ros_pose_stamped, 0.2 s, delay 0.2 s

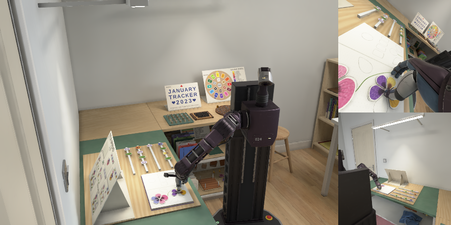R 279 -498 833, 3 -6 -100, -99 14 -4, 39, tips 13 13 104, 20 64 106, 5 64 105, -8 34 53, -18 33 48. Base. Camera 1602 -649 1819, -92 8 -39, 10 99 -3
pose: {position: {x: 0.2787, y: -0.4979, z: 0.8330}, orientation: {x: 0.655, y: -0.755, z: 0.033, w: 0.007}}
gripper: {position: 0.0386}
thumb: {thumb_x: 0.0127, thumb_y: 0.0127, thumb_z: 0.1044}
index: {index_x: 0.0202, index_y: 0.0641, index_z: 0.1056}
middle: {middle_x: 0.0051, middle_y: 0.0636, middle_z: 0.1046}
ring: {ring_x: -0.0085, ring_y: 0.0342, ring_z: 0.0528}
little: {little_x: -0.0182, little_y: 0.0328, little_z: 0.0478}
base: {forward: 0.0000, left: 0.0000, turn_left: 0.000}

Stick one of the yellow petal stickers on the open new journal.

pose: {position: {x: 0.2856, y: -0.4984, z: 0.8393}, orientation: {x: 0.655, y: -0.755, z: 0.041, w: -0.001}}
gripper: {position: 0.0396}
thumb: {thumb_x: 0.0127, thumb_y: 0.0131, thumb_z: 0.1045}
index: {index_x: 0.0202, index_y: 0.0660, index_z: 0.1055}
middle: {middle_x: 0.0051, middle_y: 0.0648, middle_z: 0.1049}
ring: {ring_x: -0.0089, ring_y: 0.0345, ring_z: 0.0531}
little: {little_x: -0.0180, little_y: 0.0328, little_z: 0.0477}
